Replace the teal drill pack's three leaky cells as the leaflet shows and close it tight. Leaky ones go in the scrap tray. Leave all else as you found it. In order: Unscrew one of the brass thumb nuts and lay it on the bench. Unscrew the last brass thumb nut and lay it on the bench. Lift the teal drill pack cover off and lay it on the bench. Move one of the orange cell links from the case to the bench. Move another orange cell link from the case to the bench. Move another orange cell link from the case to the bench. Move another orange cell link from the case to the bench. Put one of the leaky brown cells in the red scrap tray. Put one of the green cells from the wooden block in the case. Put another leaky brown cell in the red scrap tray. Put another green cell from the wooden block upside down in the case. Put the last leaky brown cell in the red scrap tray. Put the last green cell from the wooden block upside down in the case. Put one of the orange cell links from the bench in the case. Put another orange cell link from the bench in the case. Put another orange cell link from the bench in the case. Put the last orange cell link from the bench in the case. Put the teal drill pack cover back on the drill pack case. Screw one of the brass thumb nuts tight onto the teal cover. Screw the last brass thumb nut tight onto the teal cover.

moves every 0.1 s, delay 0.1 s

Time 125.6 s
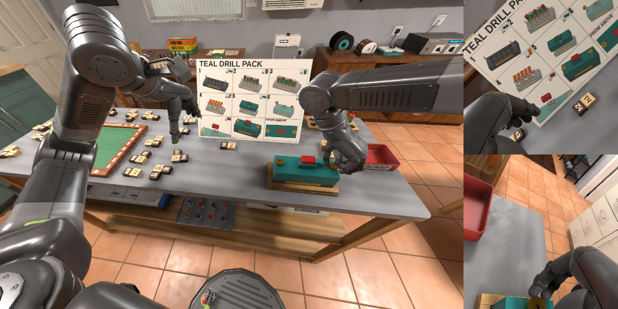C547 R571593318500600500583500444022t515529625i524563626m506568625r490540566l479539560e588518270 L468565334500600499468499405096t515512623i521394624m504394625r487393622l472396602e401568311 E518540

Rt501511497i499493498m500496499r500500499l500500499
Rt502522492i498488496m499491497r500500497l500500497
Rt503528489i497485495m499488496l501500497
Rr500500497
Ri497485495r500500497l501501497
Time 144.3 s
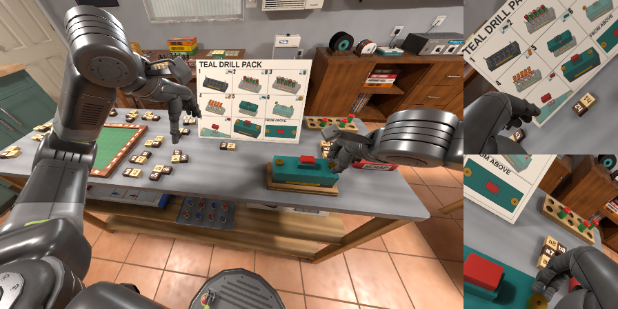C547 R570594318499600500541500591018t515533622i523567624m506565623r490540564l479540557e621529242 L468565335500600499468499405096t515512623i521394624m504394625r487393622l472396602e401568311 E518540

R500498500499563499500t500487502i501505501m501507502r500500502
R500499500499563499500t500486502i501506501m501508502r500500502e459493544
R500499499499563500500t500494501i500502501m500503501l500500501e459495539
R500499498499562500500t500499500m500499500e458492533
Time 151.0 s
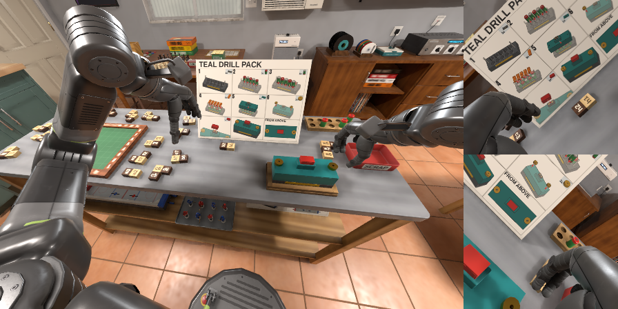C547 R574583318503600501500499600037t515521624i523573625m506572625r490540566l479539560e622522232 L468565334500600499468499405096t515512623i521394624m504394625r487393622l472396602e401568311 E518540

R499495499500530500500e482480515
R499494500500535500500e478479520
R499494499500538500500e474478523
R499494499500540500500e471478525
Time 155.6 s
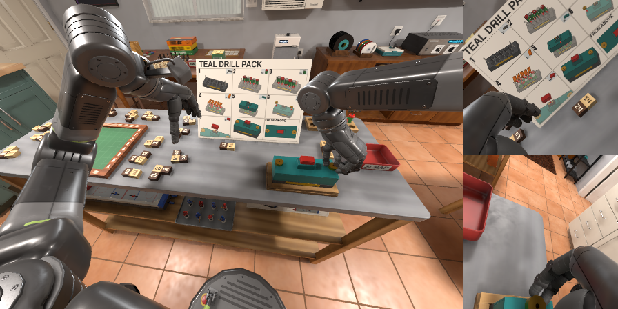C547 R570593318500600500583500444017t515530624i524563625m506562625r490540565l479539559e586516270 L468565334500600499468499405096t515512623i521394624m504394625r487393622l472396602e401568311 E518540

Rt501512497i499493498m500493497r500500497
Rr500500497l501500498
Rt501513496r500500497l500500498
Rt501514496m499493497r500500497l500500498
Rl500500498
Rt501515496r500501497l500501498
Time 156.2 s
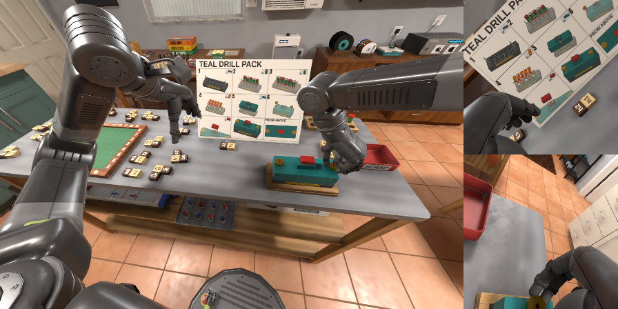C547 R570593318500600500583500444017t515530624i524563625m506561625r490540560l479540554e586516270 L468565334500600499468499405096t515512623i521394624m504394625r487393622l472396602e401568311 E518540

Ri499493498m500492497l500501498
R501499499500495500500
R501499499500487500500t502514496m500493497r500501499l500501498
R501499499500475500500
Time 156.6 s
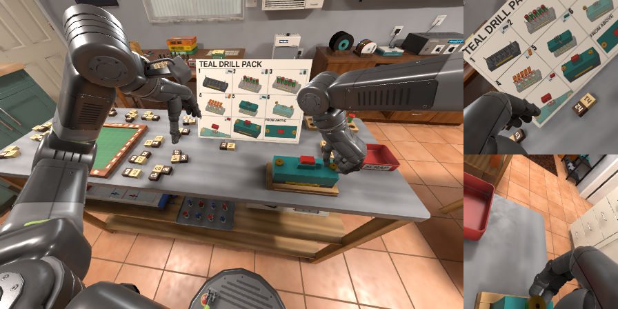C547 R571593318500600500585500447016t515531624i524562625m506561625r490541557l478541552e586516270 L468565334500600499468499405096t515512623i521394624m504394625r487393622l472396602e401568311 E518540

R501499499500463500500e510489487
R501499499500455500500t500514496r500501499
R501499499500452500500
R501499499501451500500e524492476
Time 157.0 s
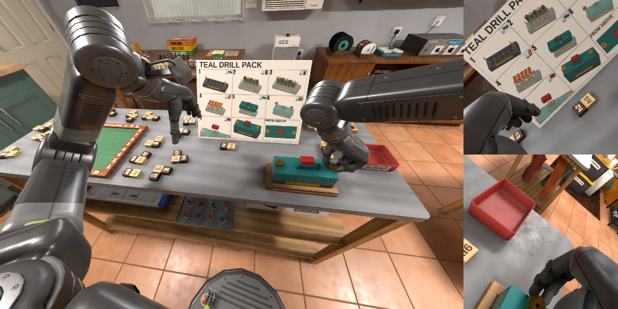C547 R571594318500600500600500501016t516531624i524562625m506561625r490542556l478542551e592512264 L468566334500600499468499405096t515512623i521394624m504394625r487393622l472396602e401568311 E518540

R501499499501451500500t500517495i498492498m500492497r499501499
R501499499500451500500e536505472
R501499499500451500500
R501499499500451500500i499491497
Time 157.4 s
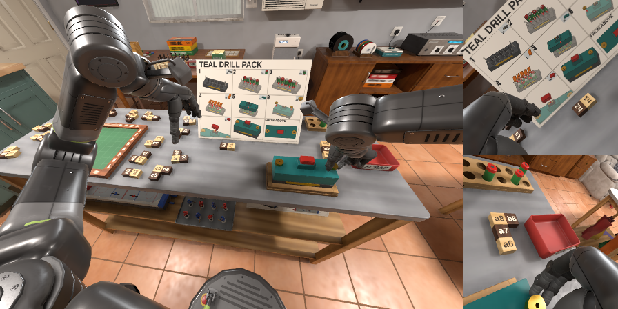C547 R571593318500600500585500553016t516531624i523563625m506561625r489543556l478542551e600511256 L468565334500600499468499405096t515512623i521394624m504394625r487393622l472396602e401568311 E518540

R501499498501450500500
R500499498500451500500
R500499498500451501500
R500499499500452501500e531531471
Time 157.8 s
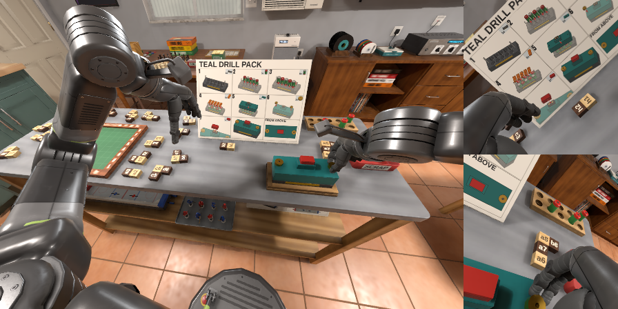C547 R571593318500600500536500593016t516531624i524563625m506561625r489543556l478542551e614518244 L468565334500600499468499405096t515512623i521394624m504394625r487393622l472396602e401568311 E518540

R500499499501453501500
R500499499501455500500t499516494
R500499499501456500500
R500499499500456500500e512534498
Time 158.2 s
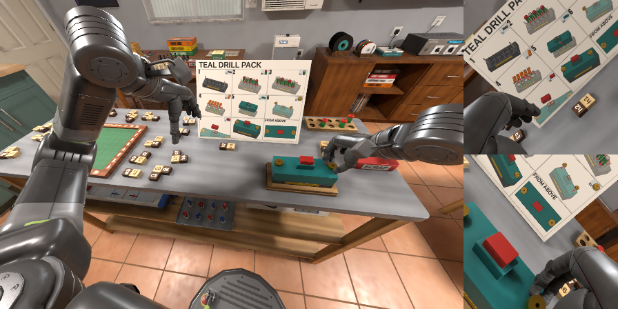C547 R570593318500600500477500597016t516531624i524563625m506561625r489543556l478542551e623528234 L468566335500600499468499405096t515512623i521394624m504394625r487393622l472396602e401568311 E518540

R500499499500455500500e512546505 Le499500500
R501499499500453500500
R501499499500452500500
R500499499500450500500
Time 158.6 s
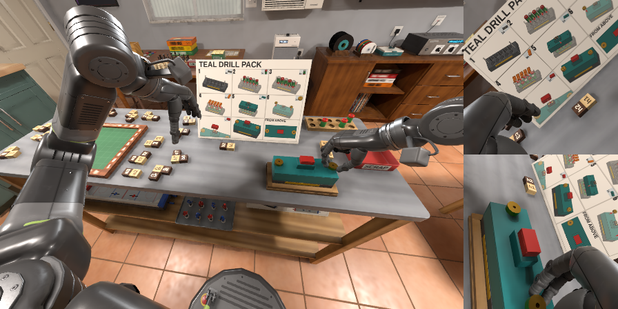C547 R571593318500600500427500569016t516531624i524562625m506561625r489543556l478542551e627541235 L468565334500600499468499405096t515512623i521394624m504394625r487393622l472396602e400568311 E518540

R500499499500450500500
R500499499500450500500
R500499499500450500500e479507538
R500499499500450500500
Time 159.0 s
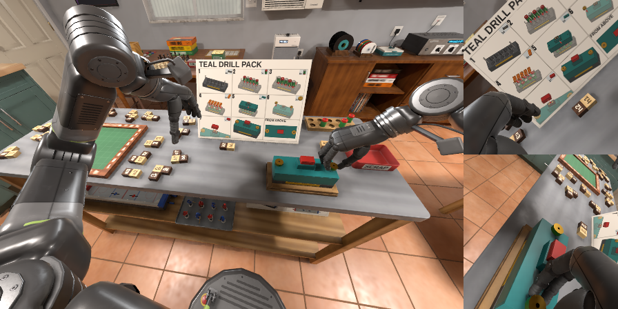C547 R571593318500600500400500503016t515531624i524562625m506561625r489543556l478542551e622549249 L468565334500600499468499405096t515512623i521394624m504394625r487393622l472396602e401568311 E518540

R500499498500451500500
R500499498500451499500e470497538
R500499499500450499500
R500499499500451499500e468492531
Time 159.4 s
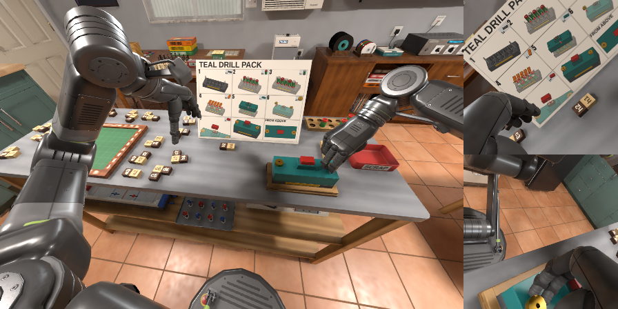C547 R571593318500600500418500443016t515531624i524562625m506561625r489543556l478542551e612548263 L468565334500600499468499405096t515512623i521394624m504394625r487393622l472396602e401568311 E518540

R500499499500459500500
R500499499500469500500e480492516
R500499499500481500500
hold
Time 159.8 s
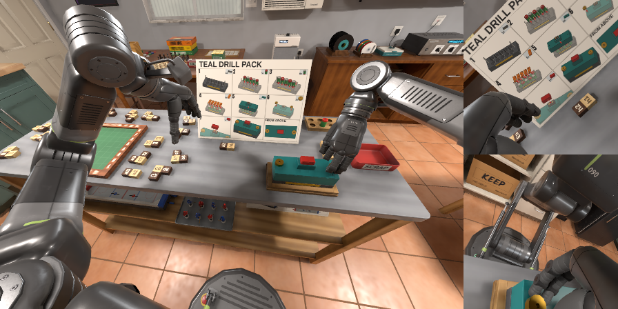C547 R571593318499600500448499415016t515531624i524562625m506561625r489543556l478542551e605547269 L468565334500600499468499405096t515512623i521394624m504394625r487393622l472396602e401567311 E518540

hold
Rt499511497i499494498m500494498
Rt499510497
Rt500506499i499497499m500497499
R500499498501501499500t500501500i500499500m500499500
R501499498501502500500t500499500i500501500m500501500
